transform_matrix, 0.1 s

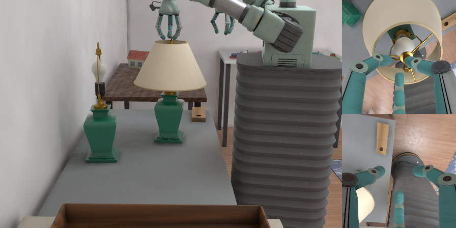R 286 -433 1171, 0 0 -100, -98 22 0, 56, tips 0 -36 146, 31 18 147, -31 18 147. L 497 -59 1187, 0 0 -100, 8 -100 0, 30, tips 0 20 145, 21 -12 147, -22 -12 147. Base. Camera 173 1752 1421, 16 -94 -30, -98 -17 1
right matrix: -0.217 -0.976 -0.001 0.286 -0.976 0.217 -0.002 -0.433 0.002 0.001 -1.000 1.171; gripper: 0.056; thumb: 0.000 -0.036 0.146; index: 0.031 0.018 0.147; middle: -0.031 0.018 0.147
left matrix: 0.997 0.079 0.003 0.497 0.079 -0.997 0.000 -0.059 0.003 0.000 -1.000 1.187; gripper: 0.030; thumb: 0.000 0.020 0.145; index: 0.021 -0.012 0.147; middle: -0.022 -0.012 0.147
base: 0.000 0.000 0.000

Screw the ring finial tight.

right matrix: -0.217 -0.976 -0.002 0.285 -0.976 0.217 -0.001 -0.434 0.002 0.001 -1.000 1.171; index: 0.032 0.018 0.147
left matrix: 0.978 0.209 0.002 0.492 0.209 -0.978 0.002 -0.064 0.002 -0.001 -1.000 1.186; gripper: 0.038; thumb: 0.000 0.032 0.148; middle: -0.022 -0.013 0.147
